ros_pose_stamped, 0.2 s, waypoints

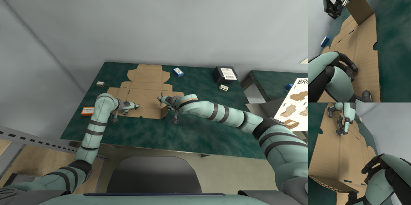R 453 -63 842, 25 -4 -97, 65 75 14, 28, tips 14 12 90, 13 69 91, 5 37 62. L 445 139 781, 8 4 -100, -51 86 0, 30, tips 13 -10 91, 13 -68 91, 5 -37 62. Base. Head 0 49. Camera 137 -1 1346, 55 0 -83, 0 -100 0
right_pose: {position: {x: 0.4526, y: -0.0634, z: 0.8423}, orientation: {x: 0.352, y: 0.928, z: 0.027, w: 0.122}}
right_gripper: {position: 0.0283}
right_thumb: {thumb_x: 0.0138, thumb_y: 0.0117, thumb_z: 0.0902}
right_index: {index_x: 0.0129, index_y: 0.0686, index_z: 0.0913}
right_middle: {middle_x: 0.0049, middle_y: 0.0366, middle_z: 0.0624}
left_pose: {position: {x: 0.4445, y: 0.1390, z: 0.7812}, orientation: {x: -0.266, y: 0.963, z: 0.010, w: 0.045}}
left_gripper: {position: 0.0297}
left_thumb: {thumb_x: 0.0127, thumb_y: -0.0100, thumb_z: 0.0907}
left_index: {index_x: 0.0129, index_y: -0.0678, index_z: 0.0912}
left_middle: {middle_x: 0.0049, middle_y: -0.0368, middle_z: 0.0622}
base: {forward: 0.0000, left: 0.0000, turn_left: 0.000}
head: {pan: 0.001, tilt: 0.849}

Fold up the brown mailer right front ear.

right_pose: {position: {x: 0.4556, y: -0.0376, z: 0.8367}, orientation: {x: 0.354, y: 0.927, z: 0.029, w: 0.122}}
right_gripper: {position: 0.0275}
right_thumb: {thumb_x: 0.0158, thumb_y: 0.0117, thumb_z: 0.0892}
right_index: {index_x: 0.0125, index_y: 0.0683, index_z: 0.0909}
right_middle: {middle_x: 0.0049, middle_y: 0.0366, middle_z: 0.0627}
left_pose: {position: {x: 0.4447, y: 0.1394, z: 0.7764}, orientation: {x: -0.265, y: 0.963, z: 0.014, w: 0.043}}
left_gripper: {position: 0.0318}
left_thumb: {thumb_x: 0.0130, thumb_y: -0.0095, thumb_z: 0.0906}
left_index: {index_x: 0.0120, index_y: -0.0716, index_z: 0.0931}
left_middle: {middle_x: 0.0049, middle_y: -0.0373, middle_z: 0.0624}
base: {forward: 0.0000, left: -0.0001, turn_left: 0.000}
